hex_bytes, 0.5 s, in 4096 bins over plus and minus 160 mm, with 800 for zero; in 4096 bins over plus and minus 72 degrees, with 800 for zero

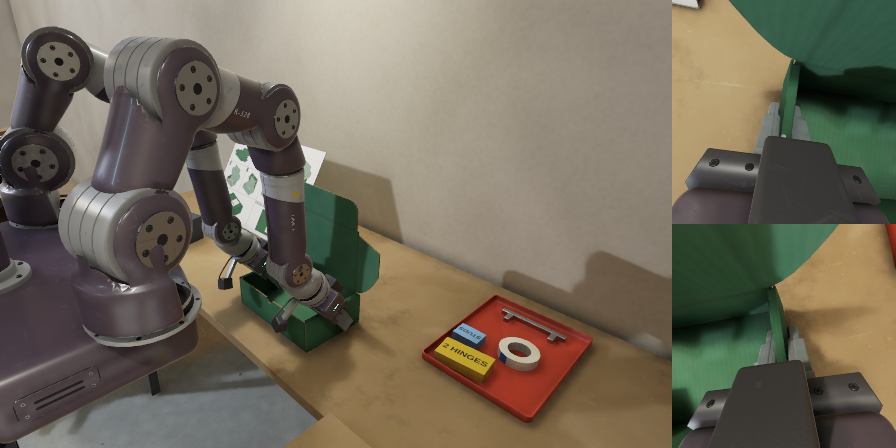R 23 566 757, 43 81 40, 69 -1 -73, 15. L -132 571 921, 44 81 39, 68 -2 -74, 15. Base. Camera 1396, 1 41 91, 100 -2 0

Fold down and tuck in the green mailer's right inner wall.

82880A7CD800800800E6E800800800800800800D7F800800800
